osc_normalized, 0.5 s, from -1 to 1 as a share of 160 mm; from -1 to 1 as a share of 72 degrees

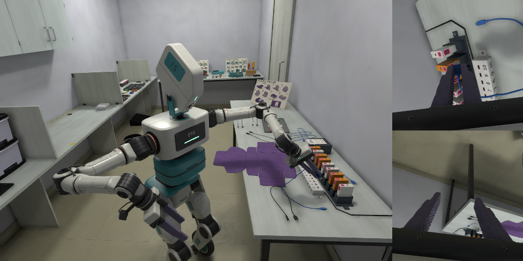R 427 -330 221, 33 47 -82, -82 57 0, 70. L 629 392 160, 53 45 -72, -63 -36 -69, 15. Base. Camera 914 -693 860, -66 63 -40, 70 71 -6

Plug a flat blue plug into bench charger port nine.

[0.000, 0.000, 0.000, 0.000, 0.000, 0.000, -0.10, -0.079, 0.212, 0.078, 0.326, 0.283, -0.445, 1.00, 0.000, 0.000, 0.000]
